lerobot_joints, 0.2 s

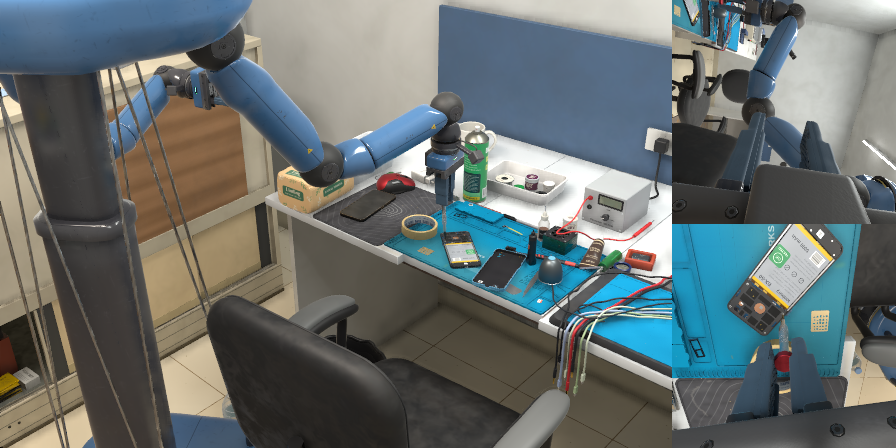R joints 53 28 80 0 -107 -118, 394 -625 881, 0 0 -100, -91 41 0, 16. L joints -14 22 87 92 -96 19, 473 -113 1097, -35 -94 -1, -1 0 100, 35. Torso joints 686. Base. Camera -1325 -737 1774, 85 19 -49, 19 -98 -4
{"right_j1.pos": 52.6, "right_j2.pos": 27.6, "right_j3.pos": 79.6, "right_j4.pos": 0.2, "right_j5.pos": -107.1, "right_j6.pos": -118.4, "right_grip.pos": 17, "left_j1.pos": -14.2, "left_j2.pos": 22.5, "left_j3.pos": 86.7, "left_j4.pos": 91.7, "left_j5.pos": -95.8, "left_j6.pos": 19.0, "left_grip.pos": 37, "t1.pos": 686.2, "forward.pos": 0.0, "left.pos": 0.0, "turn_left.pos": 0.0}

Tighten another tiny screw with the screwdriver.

{"right_j1.pos": 52.7, "right_j2.pos": 27.7, "right_j3.pos": 79.4, "right_j4.pos": 0.2, "right_j5.pos": -107.2, "right_j6.pos": -144.5, "right_grip.pos": 0, "left_j1.pos": -14.2, "left_j2.pos": 22.5, "left_j3.pos": 86.6, "left_j4.pos": 91.7, "left_j5.pos": -95.8, "left_j6.pos": 19.0, "left_grip.pos": 37, "t1.pos": 686.2, "forward.pos": -0.1, "left.pos": 0.0, "turn_left.pos": 0.0}
